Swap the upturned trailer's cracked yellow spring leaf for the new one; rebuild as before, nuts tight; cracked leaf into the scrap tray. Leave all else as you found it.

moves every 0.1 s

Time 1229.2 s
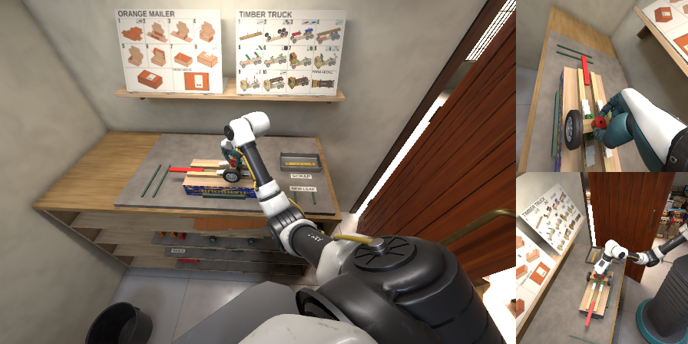C546 R477628386500600500420500560010t514529624i516563625m507545563r490542556l478541551e523618309 E467546

R500498498501530500500
R500498498500530500500
R500498498500530499500
R500497499500531499500
R500497498500531499500
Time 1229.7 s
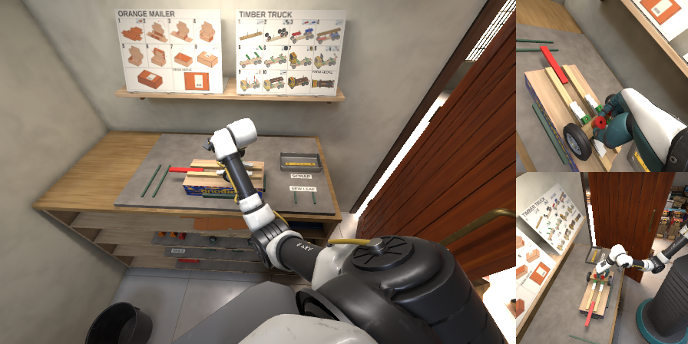C546 R477628386499600500465500594010t514529624i516563625m507545563r490543556l478542551e512621301 E467546

R500497498500530499500
R500498498500530499500t505514496
R500498498500530500500
R500497498500531500500
R500497498500531500500
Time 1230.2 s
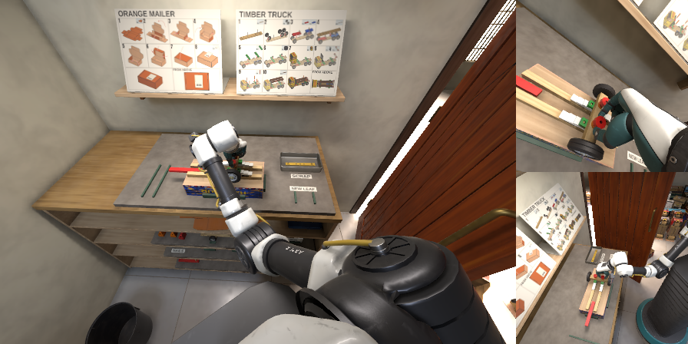C546 R477628386499600500516500599010t514529624i516563625m507545563r490543556l478542551e502618297 E467546

R500498498500526499500
R500497498500519499500
R500497498500513499500
R500497498500510500500
R500498498500510500500
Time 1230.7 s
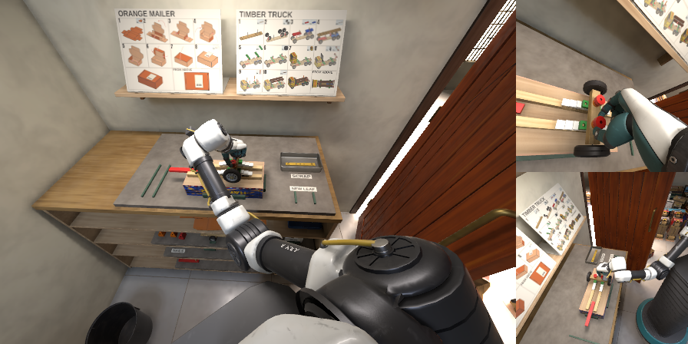C546 R478628386500600500541500591010t514529624i516563625m507545563r490543556l478542551e498615298 E467546

R500498498500510500500
R500498498500510500500
R500498498500510500500
R500497498500510500500t506514496i501488496
R500497498500511500500
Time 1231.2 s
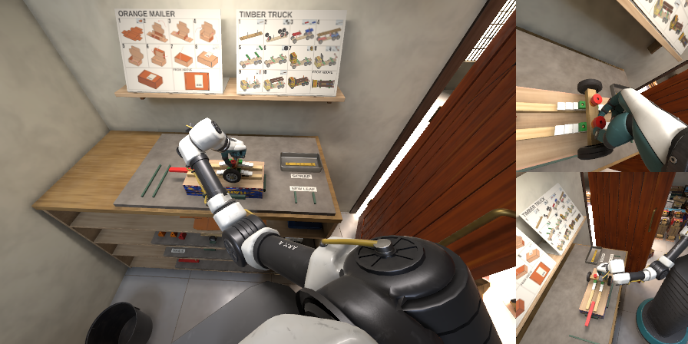C546 R478628386500600500557500582010t514529624i516563625m507545563r490543556l478542551e496613299 E467546

R500498498500511500500
R500498498500510500500
R500497498500510500500
R500497498500510500500
R499498498500511500500
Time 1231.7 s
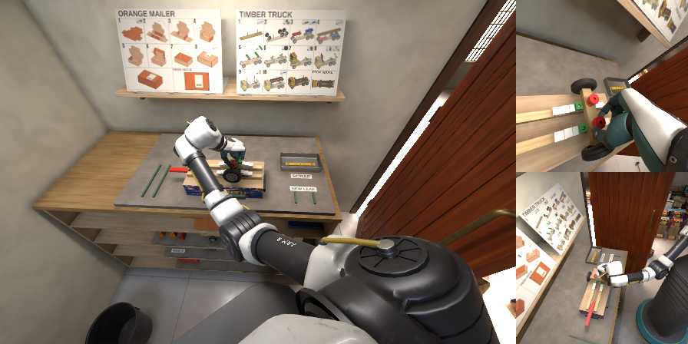C546 R478628386500600500571500571010t514529624i516563625m507545563r490543556l478542551e494610301 E467546

R499498498500511500500
R500497498500510500500
R500498498500510500500
R500498498500511500500t508514496
R500497498500511500500
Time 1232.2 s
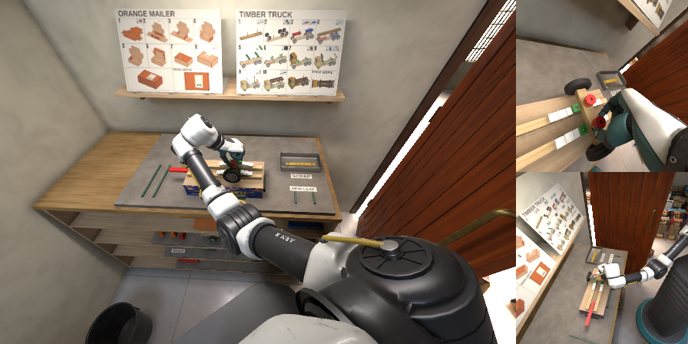C546 R478628386500600500581500559010t514529624i516563625m507545563r490543556l478542551e492606303 E467546

R500497498500510500500
R500497498500510500500
R500498498500511500500
R500498498500511500500
R500497498500508500500
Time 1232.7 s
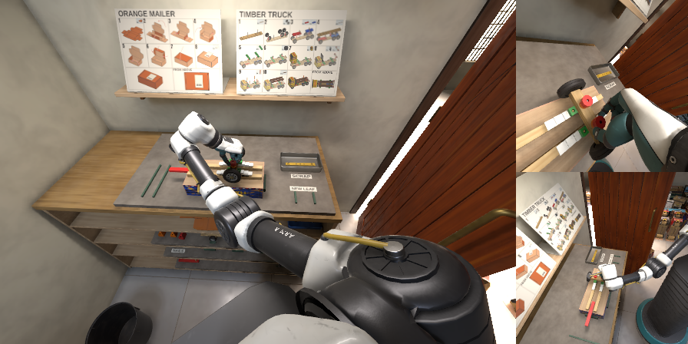C546 R478628386500600500590500543010t515529624i516563625m507545563r490543556l478542551e491603306 E467546

R500498498500498500500
hold
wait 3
Rt505510498i500492498
Rt502503499i500498499
Rt500499500i500501500
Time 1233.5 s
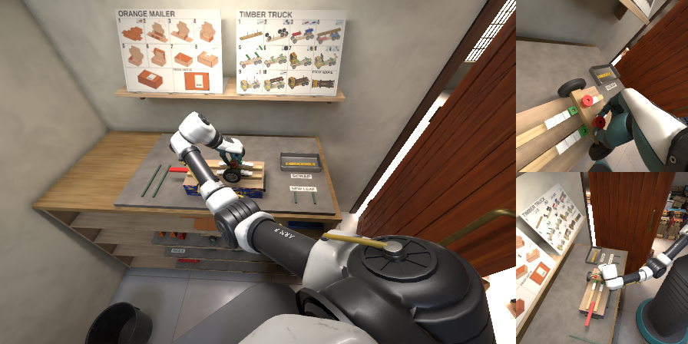C546 R478628386500600500589500546011t515528624i516563625m507545563r490543556l478542551e491603306 E467546

Rt500497500i500503500
Rt500497500
hold
Ri500501500m500499503r500499502l500499501
Rt500499500i499502500m500499506r500496504l501498505
R500496499i499503500m500500506r500499505l500499503
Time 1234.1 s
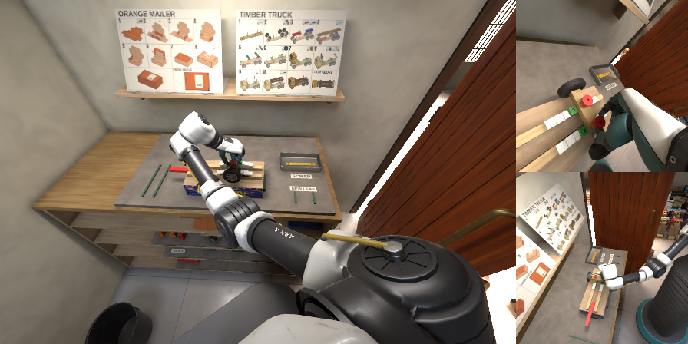C546 R478628386500600500589500545015t515525624i516567625m507544566r490541558l478541553e491603306 E467546

R500489499m500500506r500499503l501498503
R500480498500499500500t500492501i500509501m500500505r500501504l501498503
R500469496500496500500t500480501i500520501m500499504
R501464493500491500500t500470500i500529500m499500502r500501503
R503469489500483500500t500472498i500527498r500500502l500500502
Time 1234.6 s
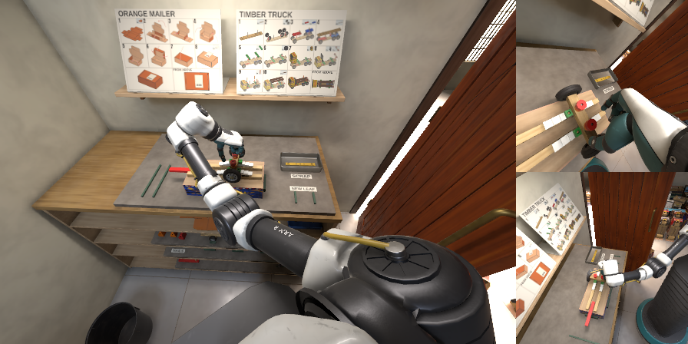C546 R478617385500600500586500550046t515505625i515590626m506543574r490541564l479538557e490601307 E467546

R505479484500475500500
R506485481500469500500r500499501
R507486479501465500500r500499501l500501501
R507487479500464499500
R507488479500464499500
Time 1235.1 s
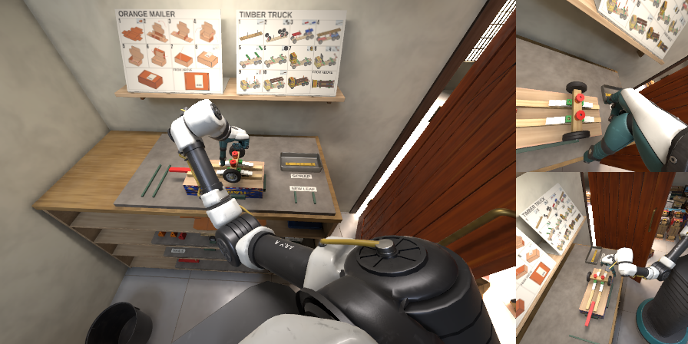C546 R481610377499600500550500586070t515488623i515604624m506544574r490540566l478539560e492611298 E467546

R506488481500467499500
R506489483500471500500
R504491486500477500500
R503493490500484500500
hold
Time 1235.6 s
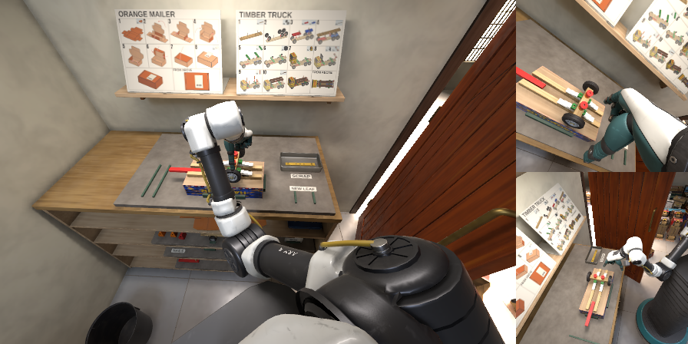C546 R484606370500600500509500600071t515488623i515604624m506544574r490540566l478539560e496616295 E467546

hold
hold
hold
hold
hold
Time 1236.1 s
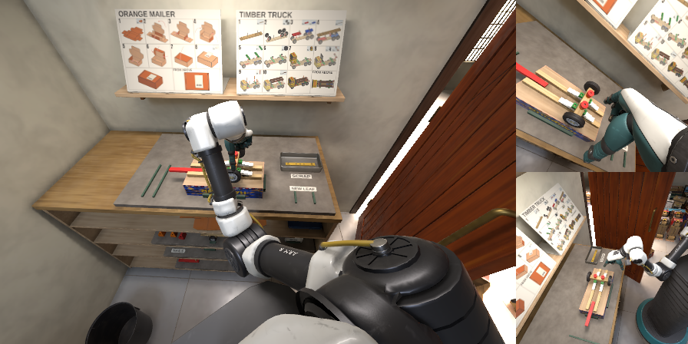C546 R484605370500600500506500600071t515488623i515604624m506544574r490540566l478539560e496616295 E467546

hold
hold
hold
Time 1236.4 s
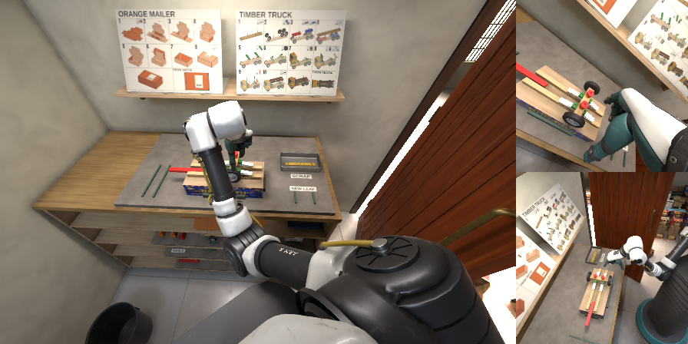C546 R484605370500600500506500600071t515488623i515604624m506544574r490540566l478539560e496616295 E467546

hold
hold
hold
hold
hold
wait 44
done
